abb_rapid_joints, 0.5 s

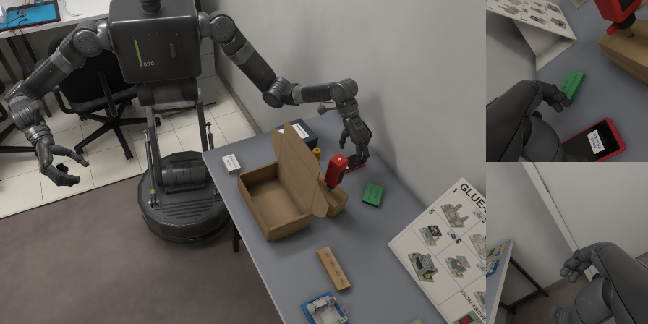R joints 13 56 -1 120 68 -48 69, 490 -250 221, 29 83 -48, 94 -33 -1, 40, tips 15 19 124, 24 74 125, 6 74 125, -10 40 66, -21 39 60. L joints 21 36 36 88 30 -84 -15, 443 612 81, 6 2 -100, -94 -32 -6, 72, tips 15 -3 124, 23 -90 126, 6 -91 125, -10 -40 66, -21 -39 60. Torso joints 280. Base. Camera 1215 90 1033, -64 12 -76, 17 98 1
T_ROB_R: MoveAbsJ [13.4,56.4,-0.8,119.6,67.9,-47.8,69.2], vmax, fine, tool0;
T_ROB_R: g_MoveTo 40.1;
T_ROB_R: Set_thumb [15.1,19.2,124.4];
T_ROB_R: Set_index [23.6,74.5,125.2];
T_ROB_R: Set_middle [6.0,74.1,125.0];
T_ROB_R: Set_ring [-10.1,40.0,66.2];
T_ROB_R: Set_little [-21.0,39.0,60.0];
T_ROB_L: MoveAbsJ [21.1,35.9,36.1,87.7,30.0,-84.1,-15.1], vmax, fine, tool0;
T_ROB_L: g_MoveTo 72.2;
T_ROB_L: Set_thumb [15.1,-3.3,124.2];
T_ROB_L: Set_index [23.3,-90.5,125.7];
T_ROB_L: Set_middle [5.9,-90.6,125.3];
T_ROB_L: Set_ring [-10.1,-40.2,66.1];
T_ROB_L: Set_little [-21.3,-39.1,59.7];
Set_torso [280.4];
Set_base [0.0,0.0,0.0];

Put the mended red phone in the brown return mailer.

T_ROB_R: MoveAbsJ [13.4,56.3,-0.9,119.6,67.8,-47.8,69.2], vmax, fine, tool0;
T_ROB_R: g_MoveTo 40.2;
T_ROB_R: Set_thumb [15.2,19.1,124.4];
T_ROB_R: Set_index [23.7,74.5,124.9];
T_ROB_R: Set_middle [6.5,74.4,125.2];
T_ROB_R: Set_ring [-10.1,40.1,66.3];
T_ROB_R: Set_little [-20.6,39.0,60.1];
T_ROB_L: MoveAbsJ [19.6,36.8,37.0,81.6,32.2,-81.7,-19.6], vmax, fine, tool0;
T_ROB_L: g_MoveTo 72.5;
T_ROB_L: Set_thumb [15.2,-3.1,124.2];
T_ROB_L: Set_index [23.3,-90.6,125.7];
T_ROB_L: Set_middle [5.8,-90.8,125.3];
T_ROB_L: Set_ring [-10.2,-40.4,65.3];
T_ROB_L: Set_little [-21.0,-39.1,59.8];
Set_base [0.1,0.0,0.0];
